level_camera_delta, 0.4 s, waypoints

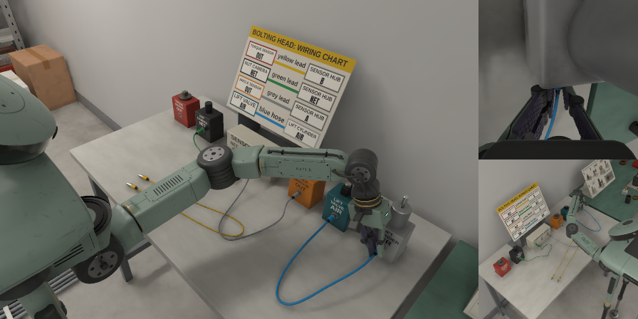R 359 744 572, 29 93 -23, 67 -37 -64, 12. Base. Camera 801, 0 62 78, 100 -1 0

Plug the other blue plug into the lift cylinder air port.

R508500508500500499488 B500500500
